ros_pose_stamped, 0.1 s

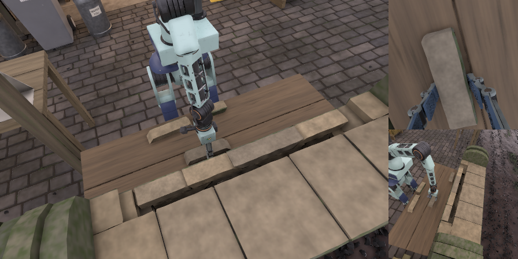R 424 -47 30, 1 1 -100, -100 2 -1, 59. Base. Camera 918 -203 919, -57 13 -81, 36 93 -10
pose: {position: {x: 0.4242, y: -0.0466, z: 0.0301}, orientation: {x: -0.700, y: 0.714, z: 0.000, w: 0.004}}
gripper: {position: 0.0595}
base: {forward: 0.0000, left: 0.0000, turn_left: 0.000}

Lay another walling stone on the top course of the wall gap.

pose: {position: {x: 0.4274, y: -0.0466, z: 0.0486}, orientation: {x: -0.700, y: 0.714, z: -0.002, w: 0.007}}
gripper: {position: 0.0446}
base: {forward: 0.0001, left: 0.0000, turn_left: 0.000}
